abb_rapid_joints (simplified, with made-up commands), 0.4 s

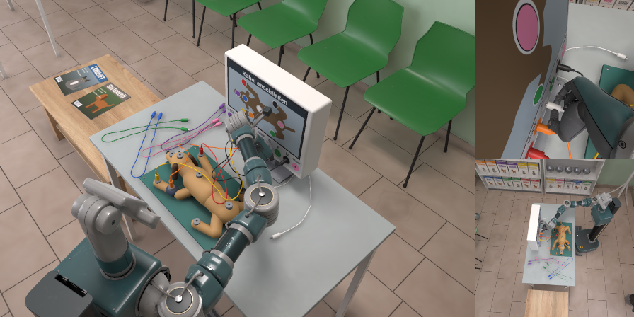R joints 93 7 -90 53 -116 91 -10, 746 -24 115, 62 23 -75, -26 -84 -48, 1, tips 17 35 106, 18 58 108, 6 45 63, -10 43 56, -22 42 51. Torso joints 577. Base. Camera -203 -468 1209, 58 34 -74, 51 -86 0
MoveAbsJ [92.9,7.1,-90.5,52.7,-115.7,90.9,-10.4], v10, fine, tool0;
g_MoveTo 1.1;
Set_thumb [16.6,35.2,105.7];
Set_index [18.4,57.8,107.6];
Set_middle [6.1,44.8,62.5];
Set_ring [-10.1,43.2,55.7];
Set_little [-21.8,42.2,51.1];
Set_torso [576.6];
Set_base [0.0,0.0,0.0];

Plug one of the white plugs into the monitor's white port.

MoveAbsJ [92.9,5.2,-90.5,47.6,-115.8,89.3,-13.3], v60, fine, tool0;
g_MoveTo 0.0;
Set_thumb [21.6,60.2,88.7];
Set_index [24.3,33.2,89.4];
Set_middle [6.1,44.8,63.5];
Set_ring [-10.2,43.5,55.5];
Set_little [-21.2,41.3,51.8];
Set_base [0.0,-0.1,0.0];
